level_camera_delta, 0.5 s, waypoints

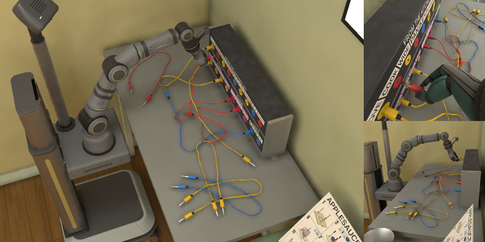R 76 1415 1527, 32 67 66, 19 64 -74, 4, tips 13 27 104, 13 48 106, 5 38 53. Base. Camera 1580, -2 77 64, 100 2 0

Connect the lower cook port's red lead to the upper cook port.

R514500506500500500496t501508498i501492497m500500500
